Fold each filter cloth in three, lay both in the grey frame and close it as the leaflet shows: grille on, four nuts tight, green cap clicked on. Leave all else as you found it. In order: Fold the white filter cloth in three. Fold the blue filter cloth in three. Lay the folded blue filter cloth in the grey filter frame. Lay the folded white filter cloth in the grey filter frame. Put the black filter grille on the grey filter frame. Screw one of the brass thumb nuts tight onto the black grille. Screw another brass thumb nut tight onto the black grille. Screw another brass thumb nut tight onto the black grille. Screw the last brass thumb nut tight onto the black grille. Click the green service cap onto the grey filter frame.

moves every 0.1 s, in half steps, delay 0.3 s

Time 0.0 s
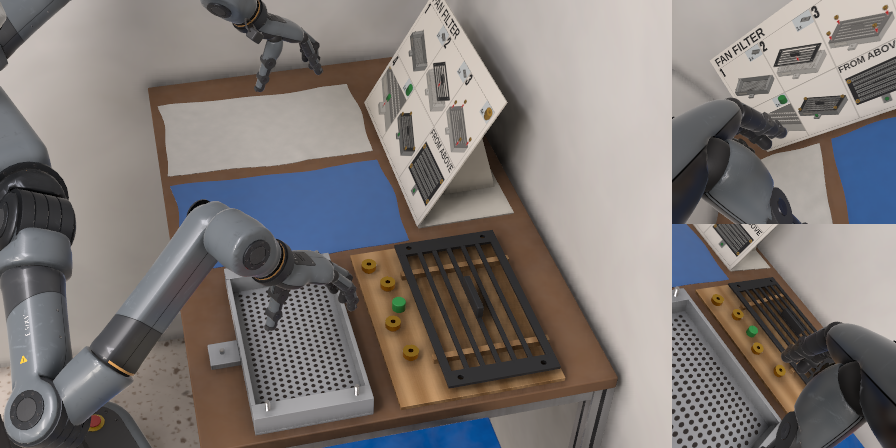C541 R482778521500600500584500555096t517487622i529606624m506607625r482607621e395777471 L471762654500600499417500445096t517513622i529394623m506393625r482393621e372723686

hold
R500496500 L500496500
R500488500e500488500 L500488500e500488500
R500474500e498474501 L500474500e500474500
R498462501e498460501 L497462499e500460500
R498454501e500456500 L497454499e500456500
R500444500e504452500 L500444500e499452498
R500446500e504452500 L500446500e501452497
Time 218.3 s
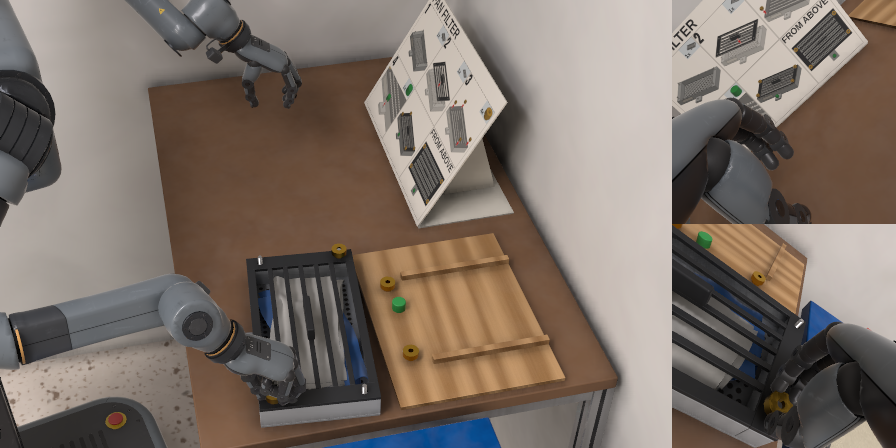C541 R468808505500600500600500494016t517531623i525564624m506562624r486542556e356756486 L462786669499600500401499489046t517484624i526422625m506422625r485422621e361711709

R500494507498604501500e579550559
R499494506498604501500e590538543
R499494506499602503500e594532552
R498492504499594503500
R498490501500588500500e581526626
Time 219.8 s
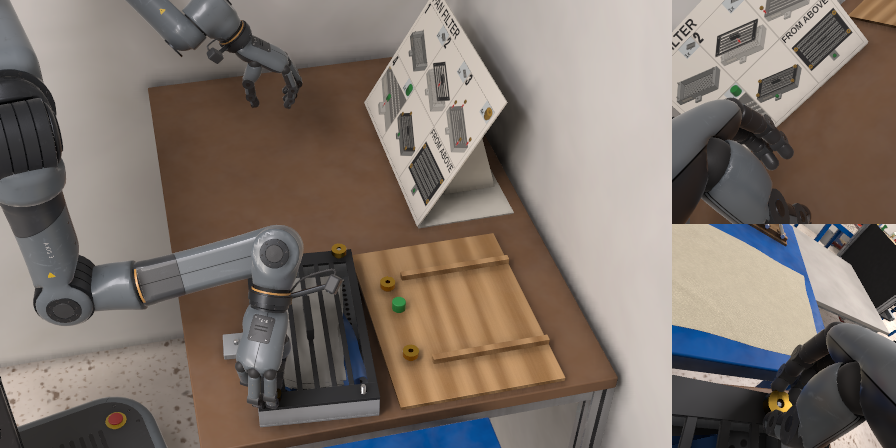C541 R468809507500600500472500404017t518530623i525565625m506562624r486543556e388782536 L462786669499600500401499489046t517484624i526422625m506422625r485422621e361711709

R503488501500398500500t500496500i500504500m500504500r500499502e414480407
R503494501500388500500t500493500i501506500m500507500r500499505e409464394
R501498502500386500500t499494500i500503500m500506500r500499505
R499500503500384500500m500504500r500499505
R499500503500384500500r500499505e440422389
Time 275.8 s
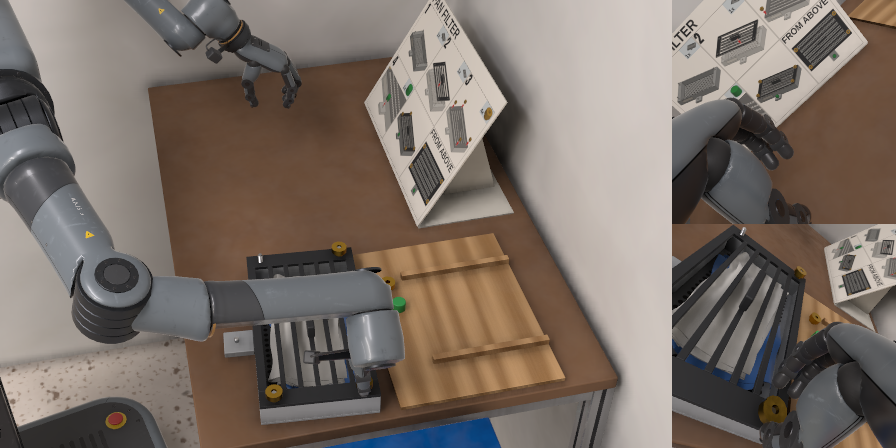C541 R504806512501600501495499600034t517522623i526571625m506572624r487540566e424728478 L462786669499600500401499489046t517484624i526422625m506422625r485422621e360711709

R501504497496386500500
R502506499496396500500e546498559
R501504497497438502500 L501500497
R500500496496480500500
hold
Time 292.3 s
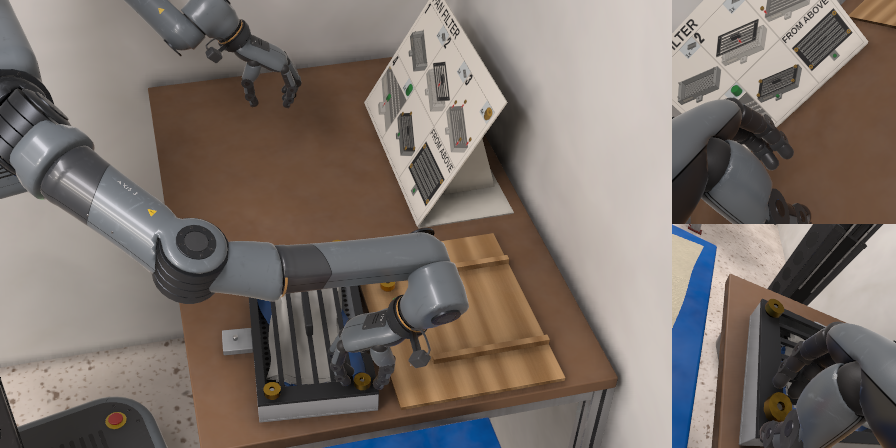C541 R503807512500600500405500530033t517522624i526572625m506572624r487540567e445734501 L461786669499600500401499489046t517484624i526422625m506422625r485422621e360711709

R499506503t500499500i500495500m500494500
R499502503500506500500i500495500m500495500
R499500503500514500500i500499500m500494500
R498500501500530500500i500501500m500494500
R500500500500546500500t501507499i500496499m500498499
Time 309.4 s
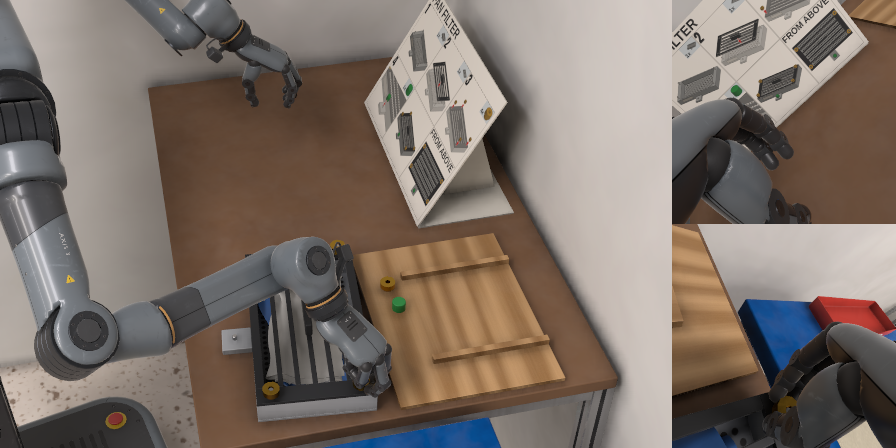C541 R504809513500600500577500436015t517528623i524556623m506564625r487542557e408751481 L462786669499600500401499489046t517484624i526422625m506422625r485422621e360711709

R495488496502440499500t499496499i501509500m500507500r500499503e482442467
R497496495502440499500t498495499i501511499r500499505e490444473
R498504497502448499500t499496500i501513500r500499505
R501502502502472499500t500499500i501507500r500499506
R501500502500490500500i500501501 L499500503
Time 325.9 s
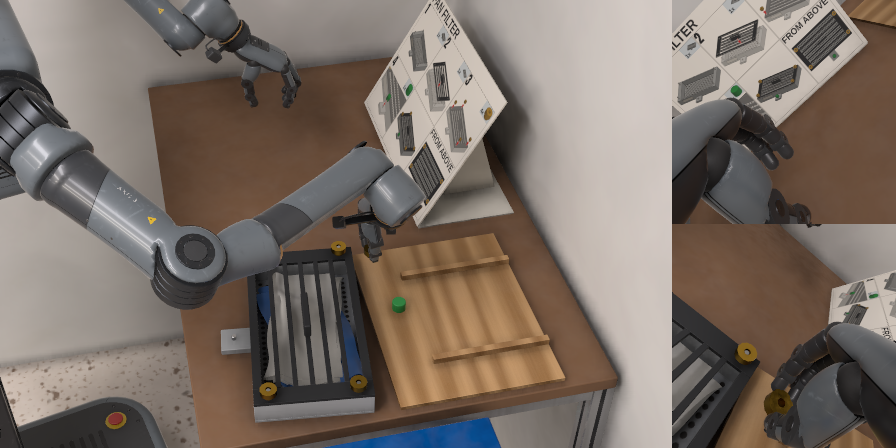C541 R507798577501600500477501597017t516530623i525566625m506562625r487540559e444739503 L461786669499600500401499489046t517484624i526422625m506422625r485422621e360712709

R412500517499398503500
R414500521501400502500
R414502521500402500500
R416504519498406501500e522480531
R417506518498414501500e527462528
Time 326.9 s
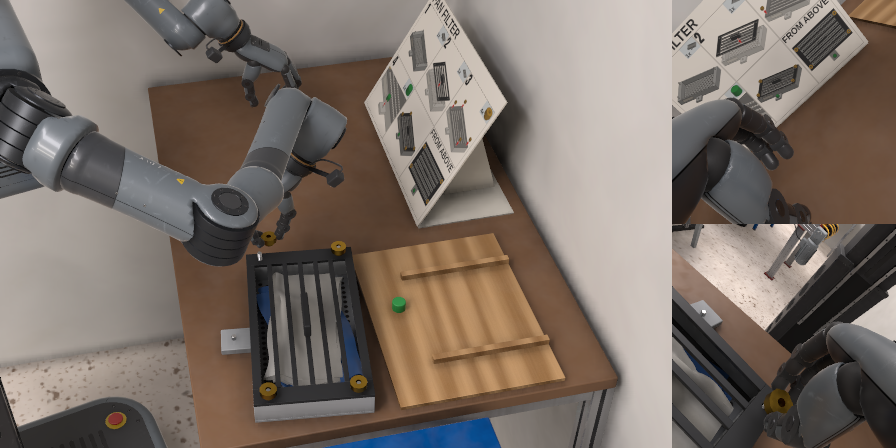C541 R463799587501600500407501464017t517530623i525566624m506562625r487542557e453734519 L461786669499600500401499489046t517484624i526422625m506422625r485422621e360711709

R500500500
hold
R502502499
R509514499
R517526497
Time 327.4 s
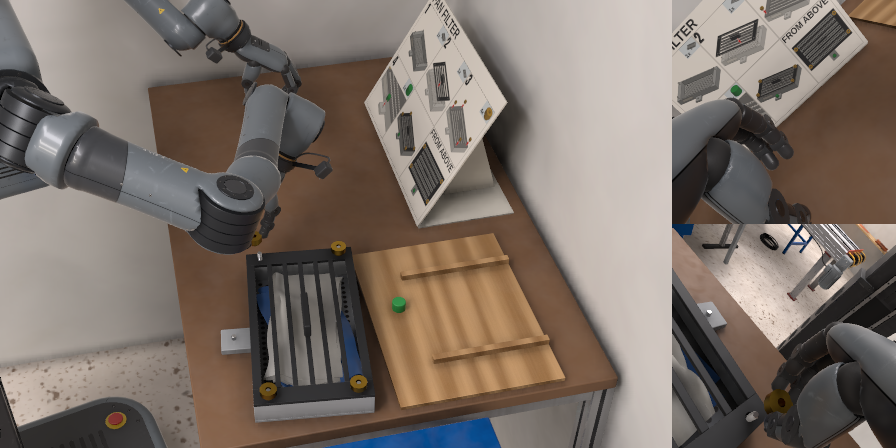C541 R458800588500600500413500451017t517530623i525566624m506562625r487542557e455731521 L461786669499600500401499489046t517484624i526422625m506422625r485422621e360712709

R512520497
hold
hold
R499498498
hold
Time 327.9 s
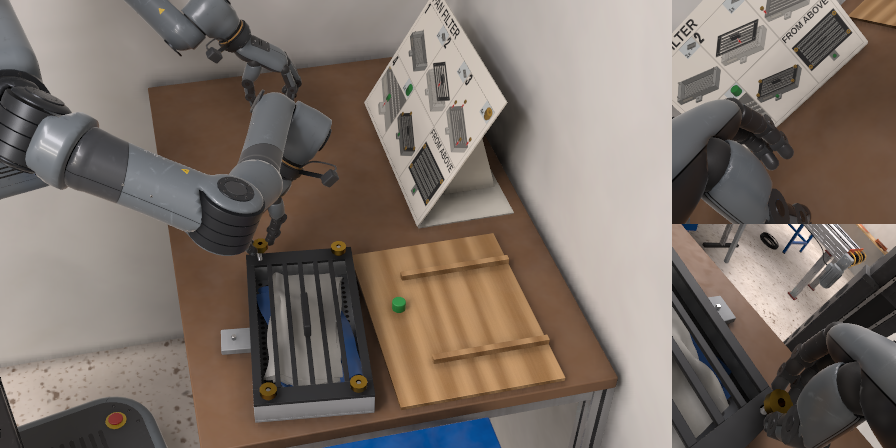C541 R461804587499600500413500451017t517530623i525566624m506562625r487542557e455733522 L462786669499600500401499489046t517484624i526422625m506422625r485422621e360712709

hold
R500502500
R500506500
R500510500
R497512499
R497512499
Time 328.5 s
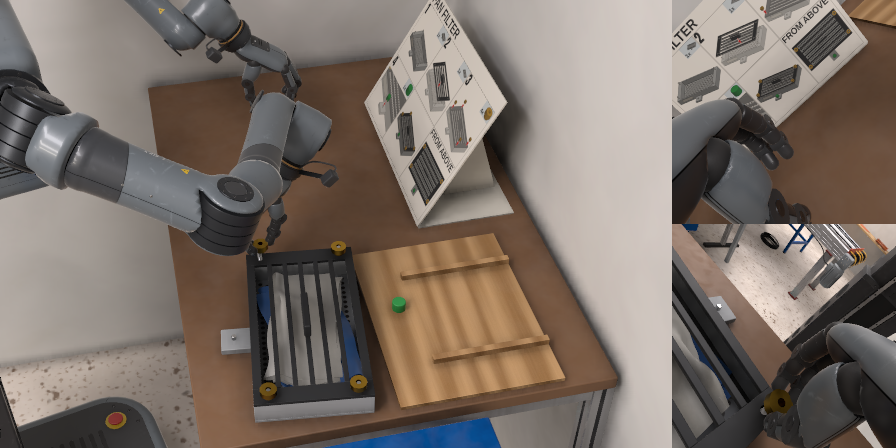C541 R461804587500600500413500451017t517530623i525566624m506562625r487542557e455733522 L461786669499600500401499489046t517484624i526422625m506422625r485422621e360712709

R497514499
R500498500
hold
hold
hold
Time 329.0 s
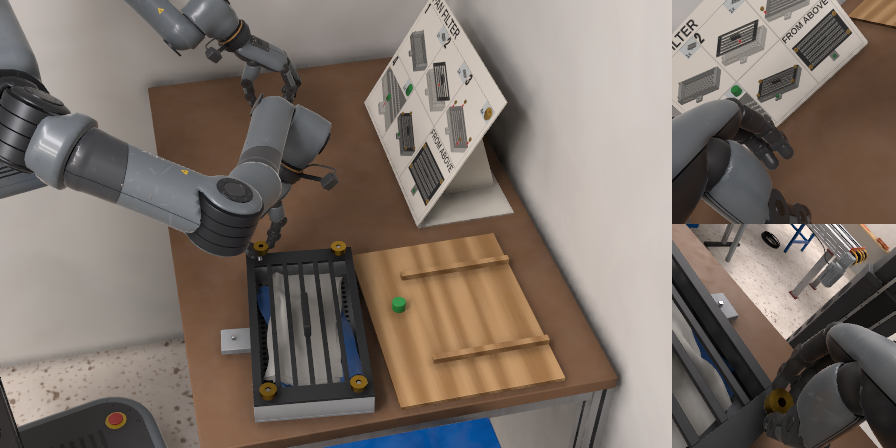C541 R460806587500600500413500451017t517530623i525565624m506561624r487542557e455733523 L461785669499600500401499489046t517484624i526422625m506422625r485422621e360712709

hold
hold
Rt500512497i500495499m500495498r500501499
R500502500
R500506500
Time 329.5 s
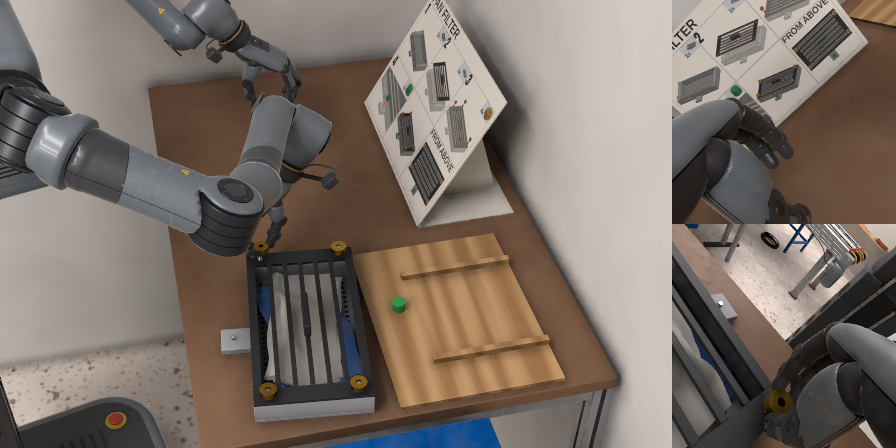C541 R461805587500600500413500451017t517530623i525566624m506561624r487542557e455733522 L461786669499600500401499489046t517484624i526422625m506422625r485422621e360712709

Rt501512497
R497506499t502513496i500493498m500494498
Rt502515495i499492498m500493497
Rt502517495m500492497
hold
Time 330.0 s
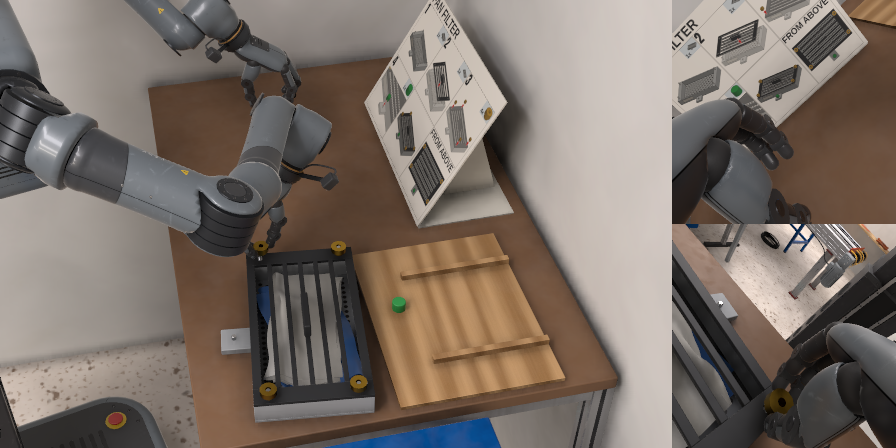C541 R460805587500600500413500451017t516530623i525566624m506562624r486543556e455734523 L461785669499600500401499489046t517484624i526422625m506422625r485422621e360712709

hold
hold
R500506500
hold
hold
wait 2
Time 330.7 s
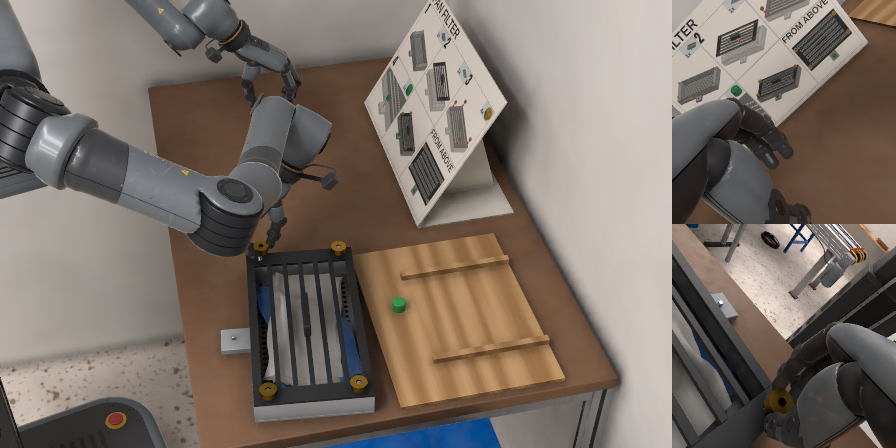C541 R460805587500600500413500451017t517530623i525565624m506561624r486543556e455734523 L461786669499600500401499489046t517484624i526422625m506422625r485422621e360712709

hold
R499508498
hold
R499506498
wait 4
R500506500
R500504500
hold
R501500497
hold
hold
R497500499
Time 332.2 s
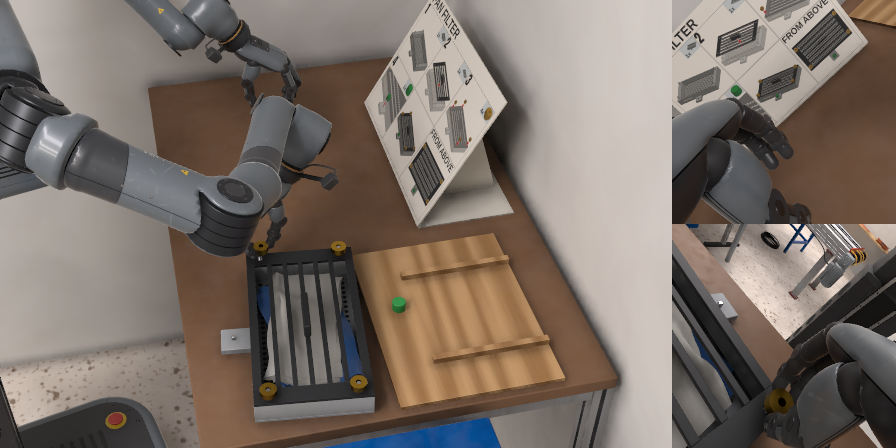C541 R460805587500600500413500451017t517530623i525566624m506561624r486543556e455734523 L461786669499600500401499489046t517484624i526422625m506422625r485422621e360712709

hold
R497502499
hold
R498504501
R500504500
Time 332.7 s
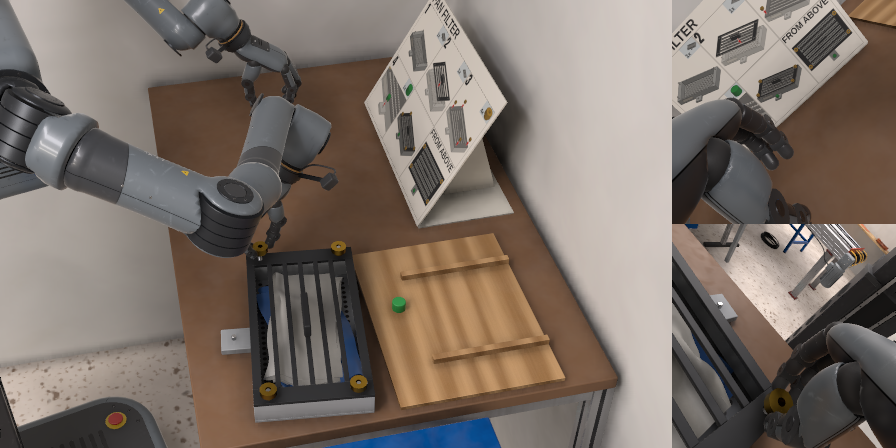C541 R460805587500600500413500451017t517530623i525566624m506561624r486543556e454733522 L461786669499600500401499489046t517484624i526422625m506422625r485422621e360712709

hold
hold
R498502504
hold
R501500502
R504498502t501514496m500494498
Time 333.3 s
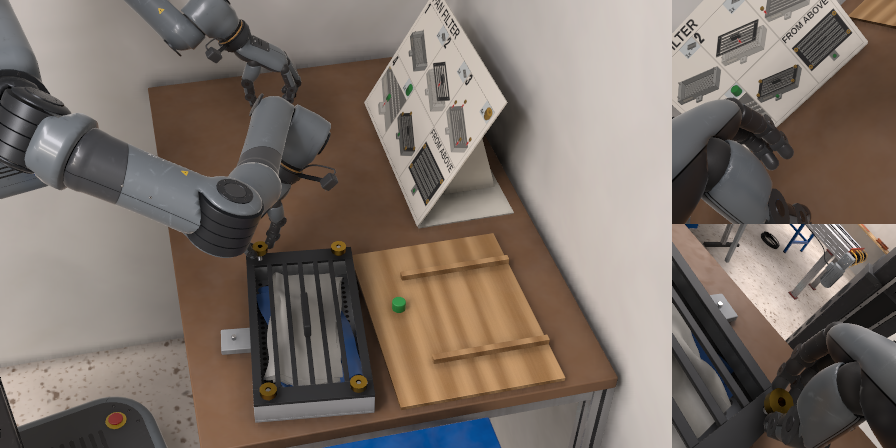C541 R460805587500600500413500451017t517530623i525566624m506561624r486543556e454734522 L461786669499600500401499489046t517484624i526422625m506422625r485422621e360712709

R502498503
R501502502t501515495i499491497m500492497
R500504500t502516495i499490497
R501504502
R501506502t501511497i500493498m500494498
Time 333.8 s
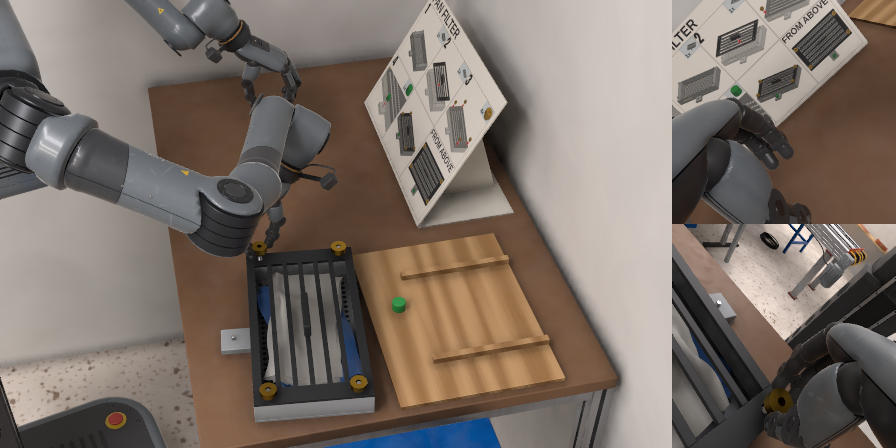C541 R460805587499600500413500451017t517531623i525566624m506562625r486543556e454734523 L461786669499600500401499489046t517484624i526422625m506422625r485422621e360712709

R500506500
R500504500t501513496i499492498m500493497
R500504500t501511497i500493498m500494497
R500504500
R500504500m500494498
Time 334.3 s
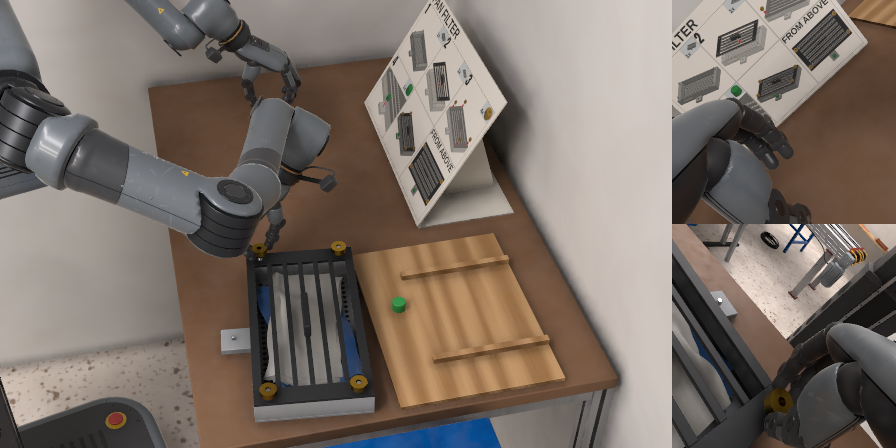C541 R460807587500600500413500451017t516531623i525566624m506562625r486543556e454734523 L461786669499600500401499489046t517484624i526422625m506422625r485422621e360712709

R501504502
R501504502
R500506500t502512497i499492498
R500508500t502514496i499491498m500493497
Rt502516495i499490498m500492497
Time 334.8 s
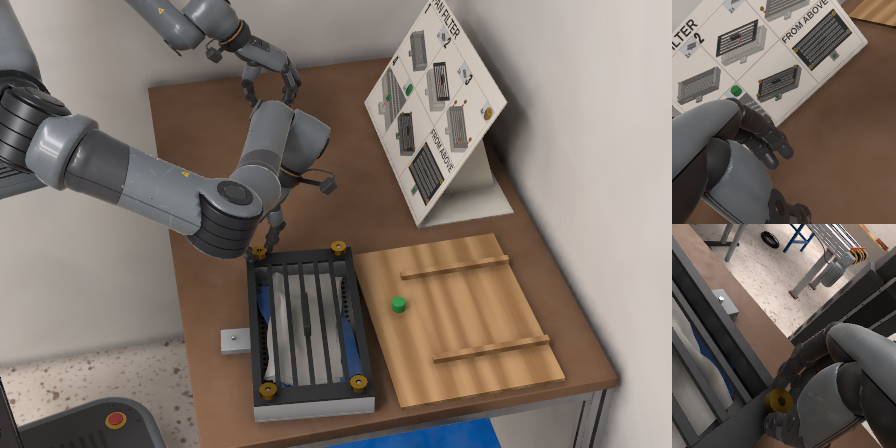C541 R460808587500600500413500451017t516531623i525566624m506562625r486543556e454735523 L461786669499600500401499489046t517484624i526422625m506422625r485422621e360712709

hold
hold
R500506500
hold
hold
R500504500
hold
hold
R500500500
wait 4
R500502500500522500500t503524491i499486495m500489495r500500501
R501502502500548500500t503522493i499488496m500490496
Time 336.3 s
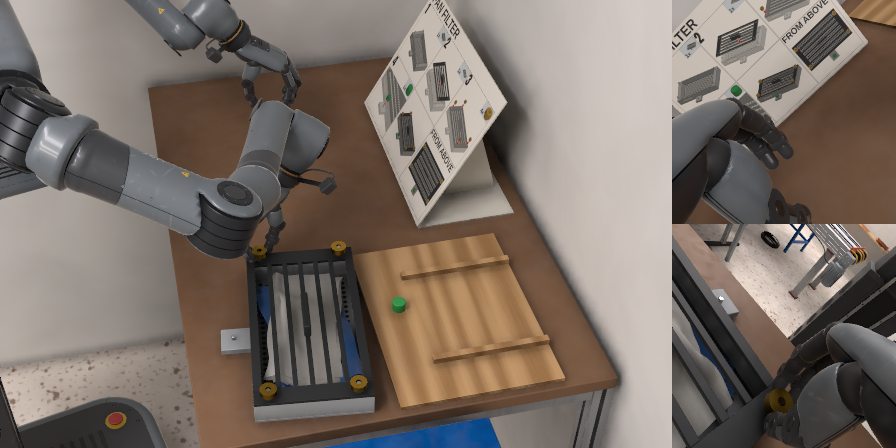C541 R460808587500600500413500451017t517531623i525566624m506562624r486543556e454735523 L461786669499600500401499489046t517484624i526422625m506422625r485422621e360712709

R502502499500576500500t503525491i499486495m500488495
R502502499500594500500t504528488i499484494m500487494
R500502500500604500500t504531486i499483493m500485493e472494428
R500504500500608500500i499483494
R500504500501606502500t505531487
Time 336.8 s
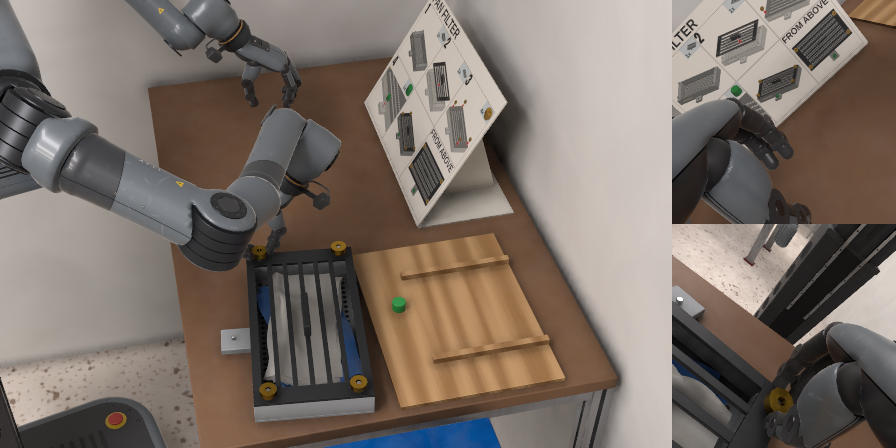C541 R460808587500600500400500491016t516531623i525565624m506561624r486543557e452735517 L461786669499600500401499489046t517484624i526422625m506422625r485422621e360712709

R499502498501606502500m500486494e456478421
R499504498500606500500
R499504498500606500500
R497504499500598500500
R497504499501590502500e447512456
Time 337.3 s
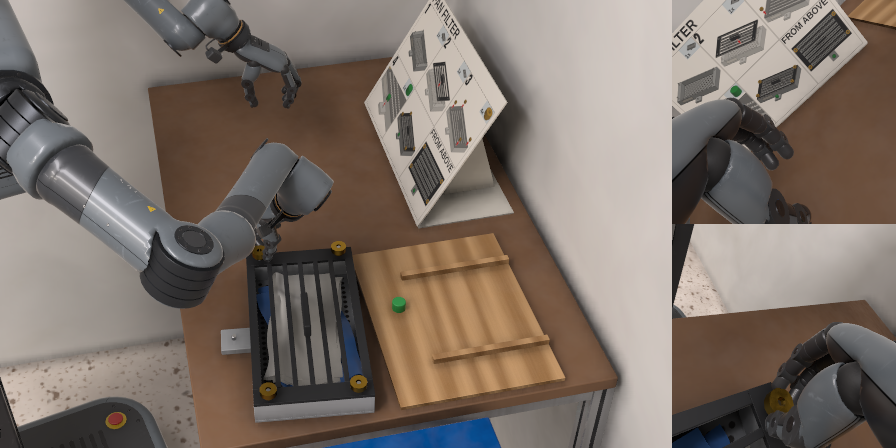C541 R461808586500600500438500578016t516531623i525565624m506561624r486543557e443732497 L461786669499600500401499489046t517484624i526422625m506422625r485422621e360712709

R496502500501584502500
R494502501502584499500e427566473
R495502503502586499500
R496500500500594500500
R496500500499602498500
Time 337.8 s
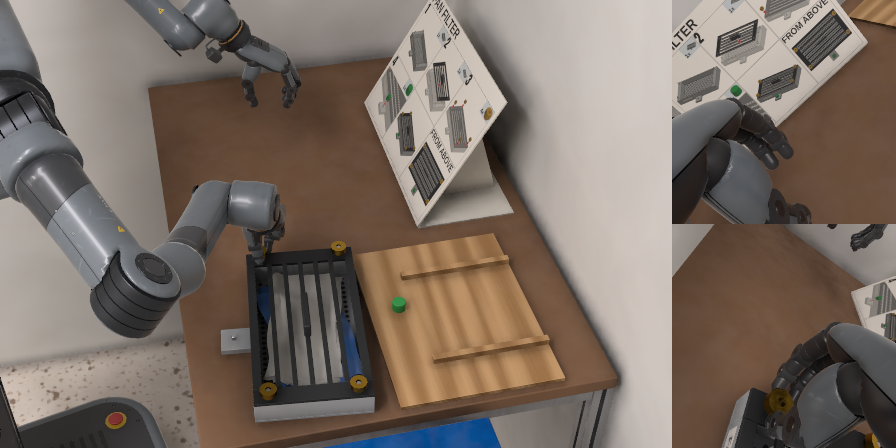C541 R460808586499600499519501598016t516531623i525565624m506561624r486543557e430731483 L461786669499600500401499489046t517484624i526422625m506422625r485422621e360712709

R497500502499608498500
R497500499500608500500
R497500499498608501500e449594595
R498500501497608499500
R498500501497608499500
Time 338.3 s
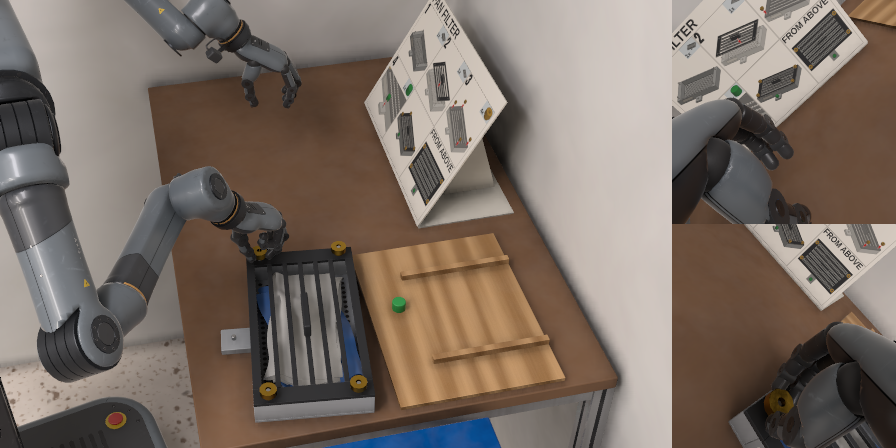C541 R460809585499600501590500544016t515531623i525565624m506561624r486543557e407759487 L461786669499600500401499489046t517484624i526422625m506422625r485422621e360712709

R497498499498604501500t507532486e481554625
R498498501498592501500
R498498501498580501500e469526613
R500498500498568501500e449516619
R499498498498542501500e459506582
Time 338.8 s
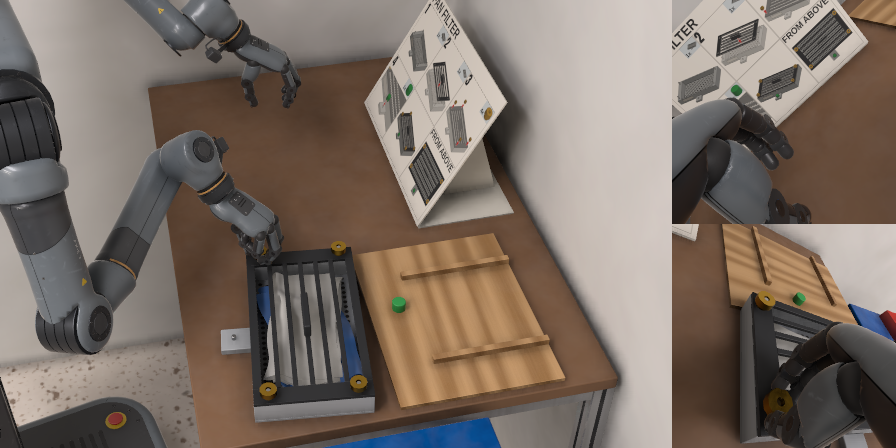C541 R459809585500600501587501451016t517531623i525565624m506560624r486543557e396779516 L461786669499600500401499489046t517484624i526422625m506422625r485422621e360712709

hold
Rt504529488i499485495m500489495r500500499
Rt504532486i499483494m500487494
Rt503525491i499487496m500490496
R499496498500494500500t501509498i500496499m500497499r500500501
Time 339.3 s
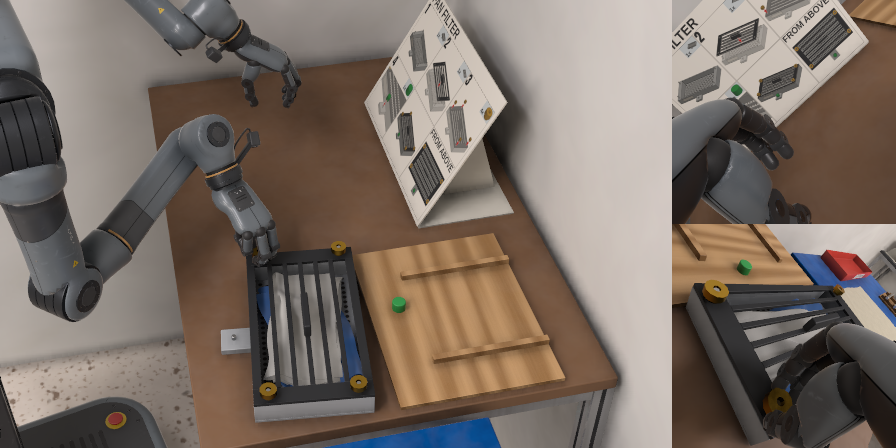C541 R458809586499600501561501421016t517531623i525565624m506560624r486543557e388783538 L461786670499600500401499489046t517484624i526422625m506422625r485422621e360711709

R499494498500484500500t500499500i500501500m500501500r500500501
R499490498500464500500t500499500i500501500m500501500
R500488500499440498500t500499500i500501500m500502500
R500488500500414500500t500499500i500502500m500502500
R501488502502396499500t500495500i501505500m500507500r500499501e516474377
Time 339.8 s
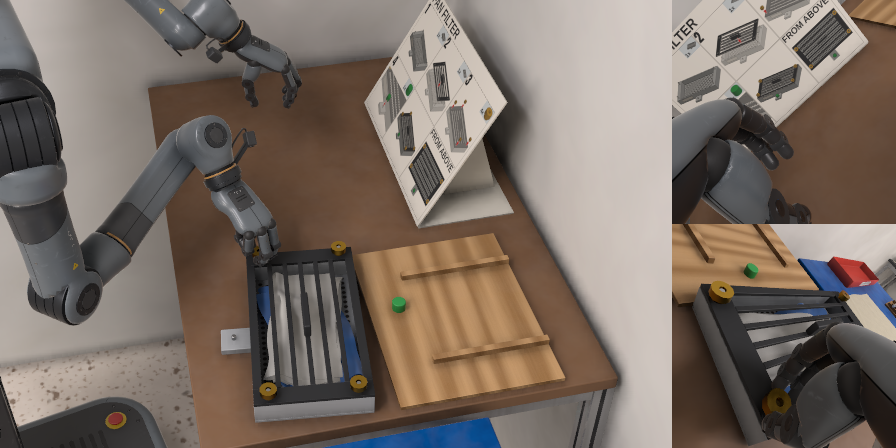C541 R458808586499600500567501426019t518529624i525567624m506561625r486543557e388783536 L462786669499600500401499489046t517484624i526422625m506422625r485422621e360712709

R499492503502388499500t499493499i501507500m500511499r500499505e524458368
R498498501500386500500t499495499i500504500m500508499r500498506e529444372
R498500501503386501500t499498500i500501500m500503500r500498507
R498500501503386501500i500498500
R498500501503386501500r500500503e580398405
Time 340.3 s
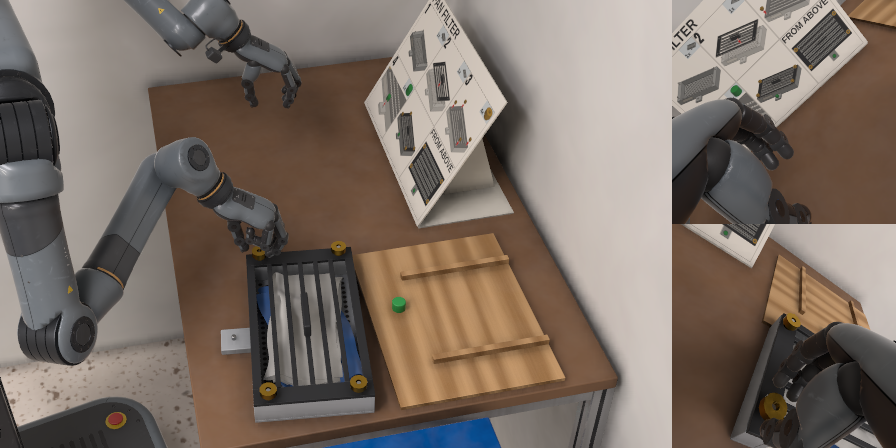C541 R459806586500600499600500505033t517523623i526573624m506570624r487542560e391777510 L461786669499600500401499489046t517484624i526422625m506422625r485422621e360712709

R499500503503388501500
R503500501503392501500r500500501
R503500498501400502500
R505500497501400502500e592420511
R504500500501400502500
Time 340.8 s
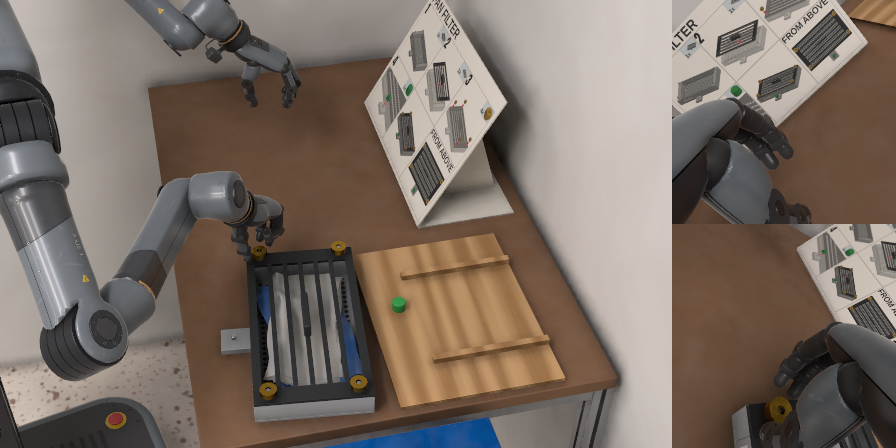C541 R458806586500600499544501590034t516522624i526572624m506571625r487541566e410754484 L461786669499600500401499489046t517484624i526422625m506422625r485422621e360712709

R504498502501396502500
R504498502502390503500
R504498502502386503500
R502496503499386503500
R502498503498386501500
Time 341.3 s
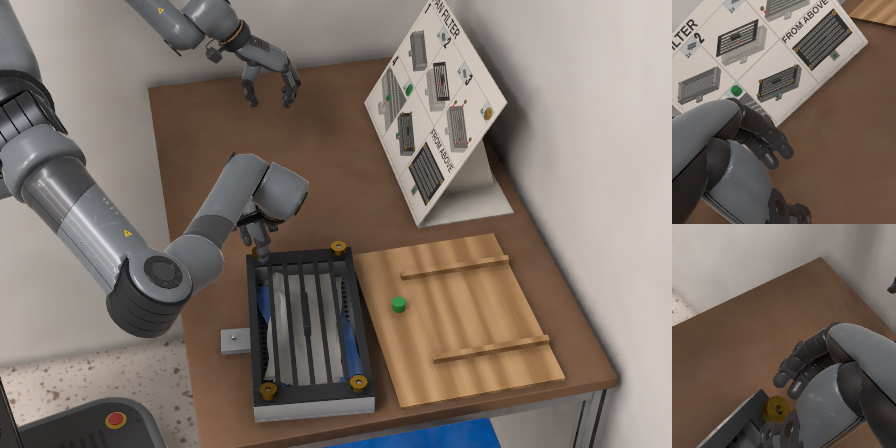C541 R459806586501600499452501587034t516522624i526572624m506571625r487540566e433737488 L461786669499600500401499489046t517484624i526422625m506422625r485422621e360712709

R502498503498386501500
R501500502498386501500
R501504502499386498500e542480580
R501506502497410499500e538464561
R503502501497456499500
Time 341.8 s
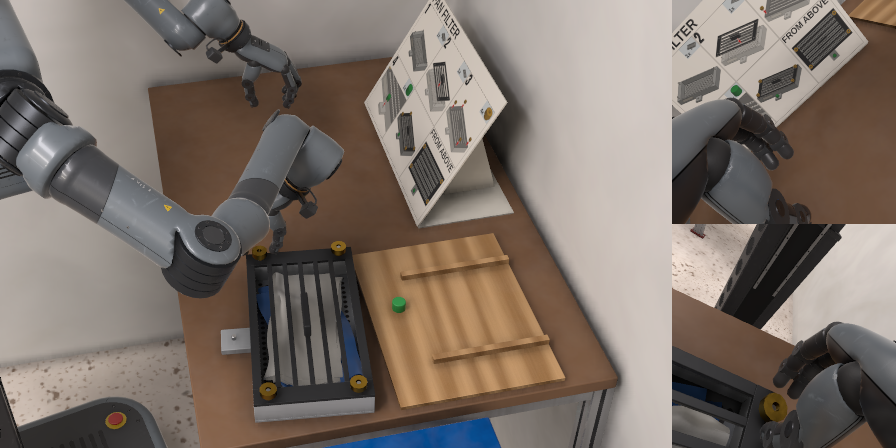C541 R460806587500600501400500500034t516522624i526572624m506571625r487540566e447741510 L461786669499600500401499489046t517484624i526422625m506422625r485422621e360712709

hold
hold
R499506498t500503500i500498500m500497500
R497510499t500505500i500496500m500495500
R496510500t500505500m500495500
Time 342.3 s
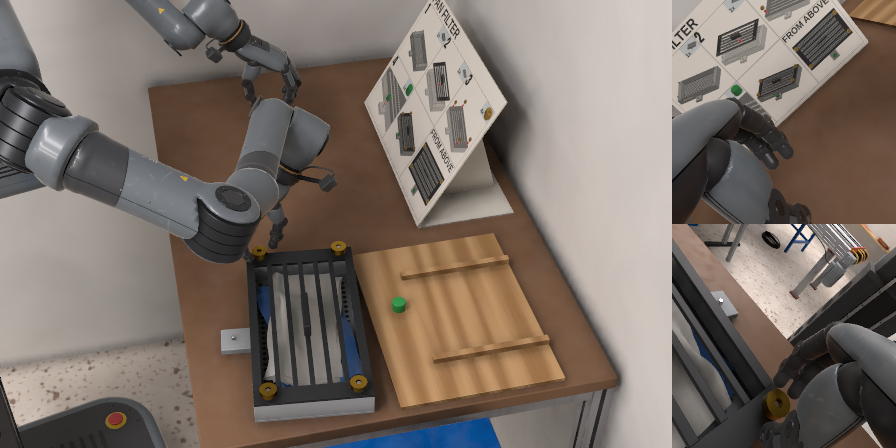C541 R460807587500600500413500451034t516522624i526572624m506571625r487540566e453736522 L461786669499600500401499489046t517484624i526422625m506422625r485422621e360712709

R498506501t500505500i500496500m500495500
R500504500500506500500t500504500i500496500m500495500
R499500498500516500500t500504500i500496500m500495500
R499500498500532500500t500499500i500501500m500495500
R497500499500548500500t501506499i500498500m500497499
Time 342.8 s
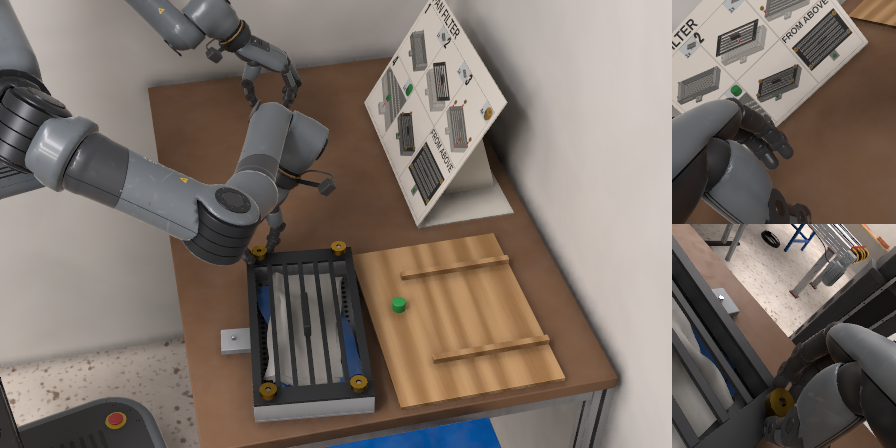C541 R460809587500600500412500452022t516527624i525567624m506565625r487540566e453737522 L461786669499600500401499489046t517484624i526422625m506422625r485422621e360712709

R499500498500572500500t503520494i499492498m500493496r500500498
R499500498500594500500t505533487i499485495m500488493r500500497
R498500497501604502500t506535485i499484494m500488494e469490423
R493498497501606502500t507534485i499483494m500489495r500500497
R491498496501604502500m500490496r500500497
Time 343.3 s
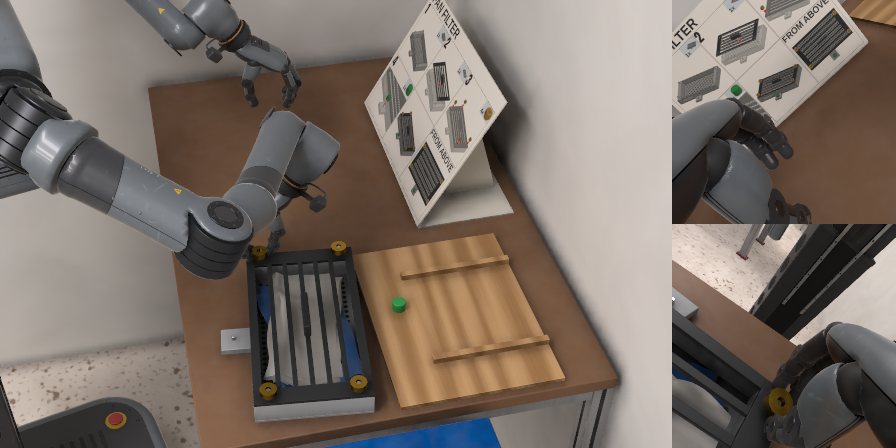C541 R460809587501600500400501496017t515529623i525565624m506559623r487540565e451738516 L461786670499600500401499489046t517484624i526422625m506422625r485422621e360712709

R491498496501604502500i499483494
R489498497500606500500r500500497
R487498498500604500500
R487498501501598502500e445496445
R487498501503592501500t510533486r500501498e433528457
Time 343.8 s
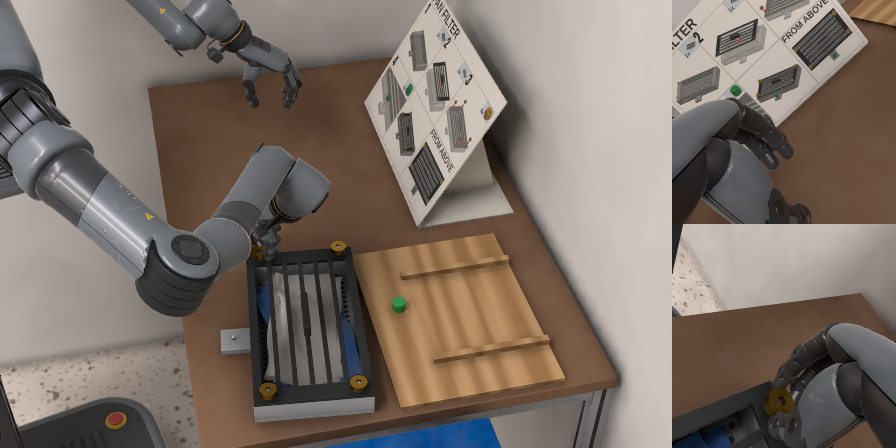C541 R461809587500600499441501581014t513531623i525565624m506558623r487540561e441735495 L462786669499600500401499489046t517484624i526422625m506422625r485422621e360712709

R486496504503592501500e422556469
R485496507503592501500e413582486
R488496507502594499500i498482494r500501499e404604505
R491494508502600499500t507532486i499483495m500488494
R492494510502604499500
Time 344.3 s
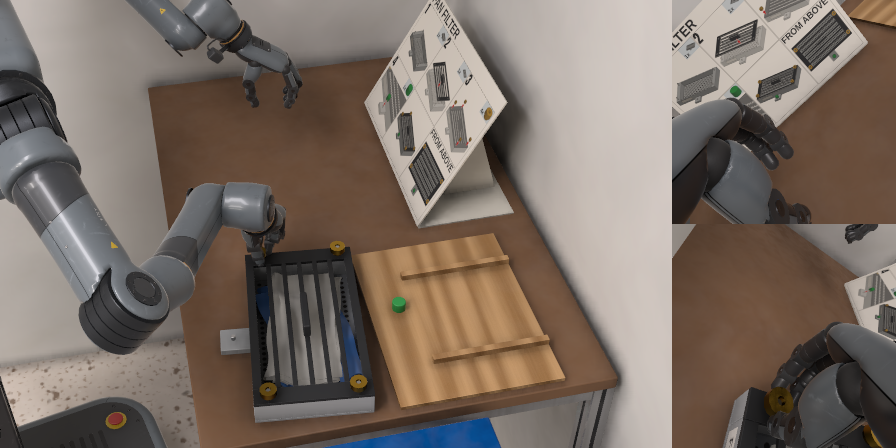C541 R460809585500600499526501596014t514531623i525565624m506558623r487541558e425737482 L462786669499600500401499489046t517484624i526422625m506422625r485422621e360711709

R495494510500606500500 L496500505
R496494509500606500500
R499494510499606498500e459576608
R499494510499606498500e472562618
R501494509499606498500e479552626
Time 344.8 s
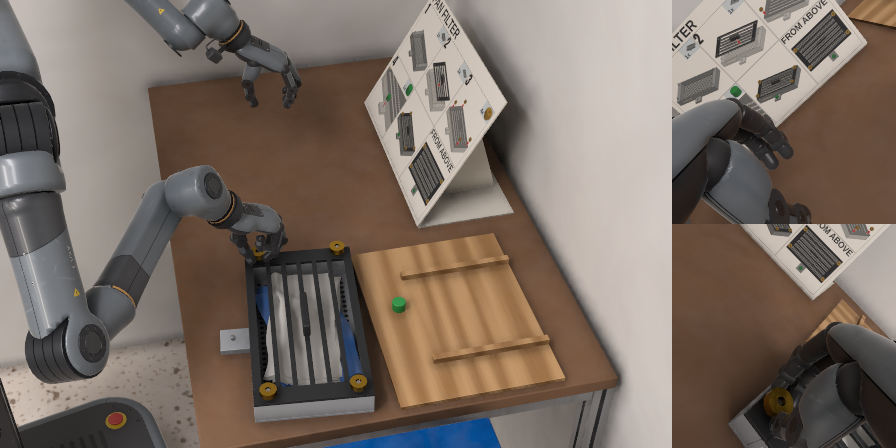C541 R459810585499600500594501535013t512532623i525565625m506558623r487542557e400765492 L461785669499600500401499489046t517484624i526422625m506422625r485422621e360712709

R501494506500602500500e486538626 L503502501
R503494505500592500500
R503494505499582498500t510532486i499483493r500501499e485514613
R505494504499554498500e483506586
hold
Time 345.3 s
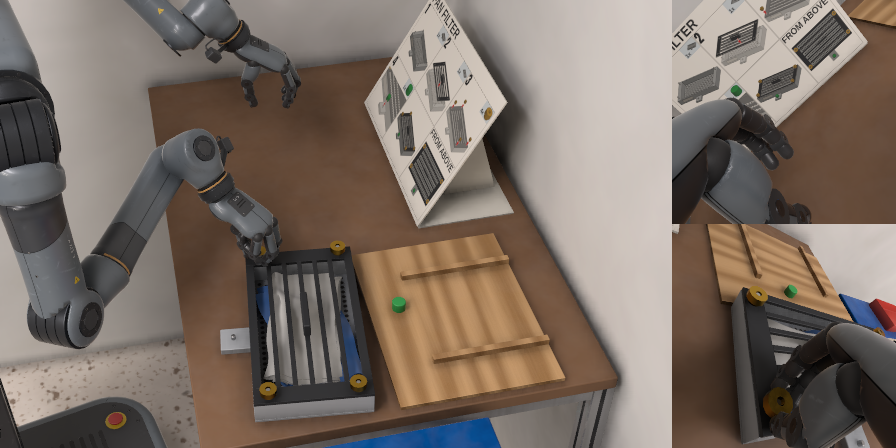C541 R458810585500600501583501444013t512532622i525565625m506557623r487542557e391781522 L461786669499600500401499489046t517484624i526422625m506422625r485422621e360712709

R503494501500504500500
R503494501
Rt508527489i499485495m500492496
R503492501499494498500t503512497i499494499m500497499
R503490501499486498500t499500500i500501500m500501500
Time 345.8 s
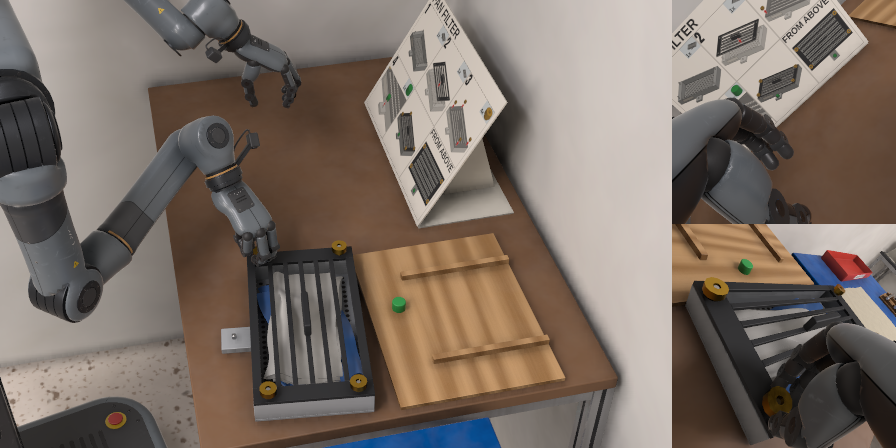C541 R458810586500600500561500421012t513532623i525565624m506556622r486543556e388783538 L461786669499600500401499489046t517484624i526422625m506422625r485422621e360712709

R504486502500468500500t499499500i500501500m500501500
R504484502500446500500t499499499i500501499m500502499
R501484502502420499500t500499499i500502499m500502499
R499484503502398499500t501496500i500504500m500504500r500500501e515476380
R499490503500386500500t503492501i501507501m500511501r500499505e525460367
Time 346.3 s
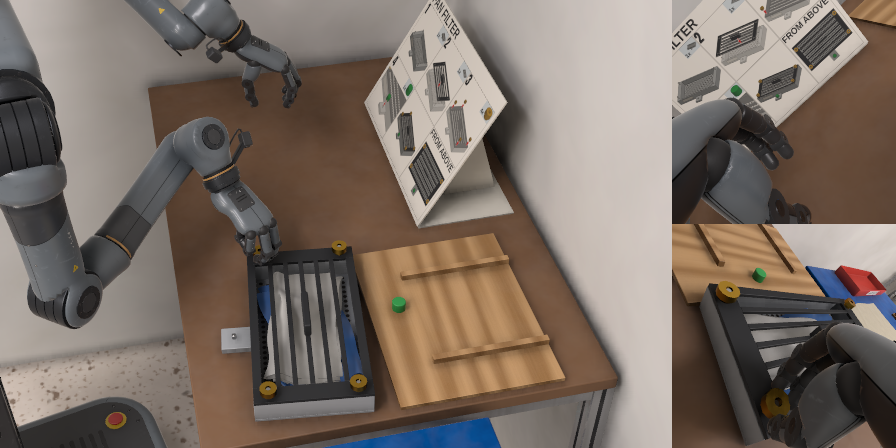C541 R458808586500600500573500432017t512529623i525567625m506559624r486543556e388783534 L461786669499600500401499489046t517484624i526422625m506422625r485422621e360712709

R499496503500386500500t503493501i500505501m500512501e529446372
R498498501502386499500i500501500m500508501r500499505 L500500500
R498500501502384499500t502499500r500499505
R498500501502386499500i500498500r500499505
R500500500501386502500m500499500r500499504
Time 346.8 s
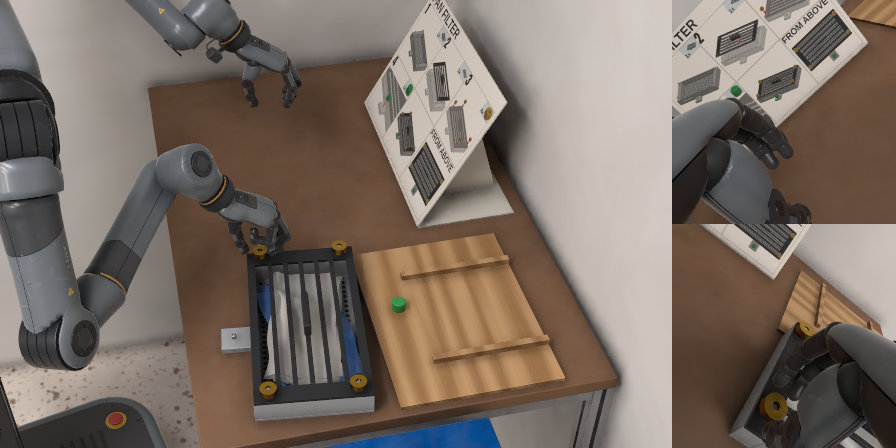C541 R459806586500600499597500522034t515522623i526573625m506571624r487542561e393775505 L461786669499600500401499489046t517484624i526422625m506422625r485422621e360712709

R500500500501392502500
R503498498503398501500
R503500498501402502500e596410504
R505500497501404502500
R504498500501400502500e567482543
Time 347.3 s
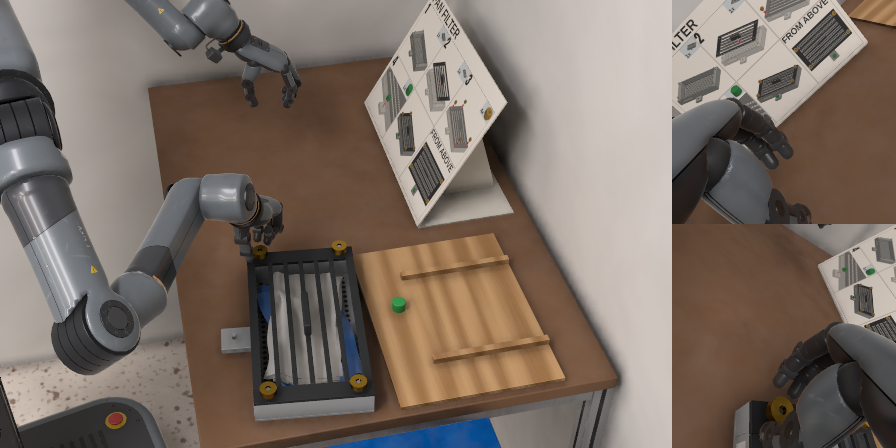C541 R458806587501600499529501596033t517522623i526571625m506571624r487541567e414749483 L461786669499600500401499489046t517484624i526422625m506422625r485422621e360712709

R503496501501392502500
R501498502499386503500
R503498501499384503500
R501498502499386503500
R501498502498386501500
